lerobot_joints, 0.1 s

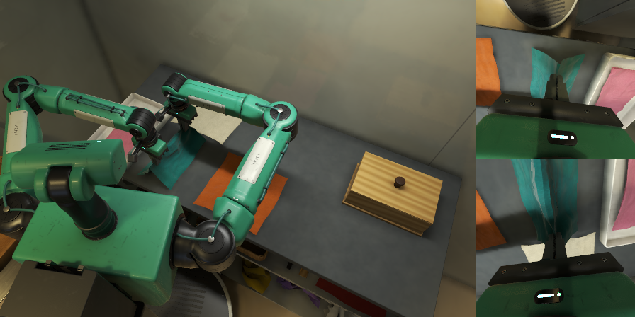R joints 96 21 -96 96 -85 85 -85, 573 -26 95, 0 0 -100, 36 93 0, 2. L joints 97 26 -95 123 94 -84 76, 413 37 94, -1 -1 -100, 36 93 -1, 2. Torso joints 535. Base. Camera -203 -361 1132, 54 9 -84, 16 -99 -1
{"right_j1.pos": 96.3, "right_j2.pos": 21.1, "right_j3.pos": -96.4, "right_j4.pos": 95.7, "right_j5.pos": -84.8, "right_j6.pos": 85.2, "right_j7.pos": -85.1, "right_grip.pos": 2, "left_j1.pos": 96.8, "left_j2.pos": 25.9, "left_j3.pos": -95.2, "left_j4.pos": 123.5, "left_j5.pos": 94.0, "left_j6.pos": -84.2, "left_j7.pos": 75.7, "left_grip.pos": 2, "t1.pos": 534.7, "forward.pos": 0.0, "left.pos": 0.0, "turn_left.pos": 0.0}

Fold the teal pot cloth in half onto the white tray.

{"right_j1.pos": 98.0, "right_j2.pos": 20.4, "right_j3.pos": -95.1, "right_j4.pos": 94.5, "right_j5.pos": -82.9, "right_j6.pos": 87.0, "right_j7.pos": -85.5, "right_grip.pos": 2, "left_j1.pos": 99.3, "left_j2.pos": 26.8, "left_j3.pos": -93.6, "left_j4.pos": 123.2, "left_j5.pos": 97.5, "left_j6.pos": -85.5, "left_j7.pos": 74.6, "left_grip.pos": 2, "t1.pos": 534.3, "forward.pos": 0.0, "left.pos": 0.0, "turn_left.pos": 0.0}
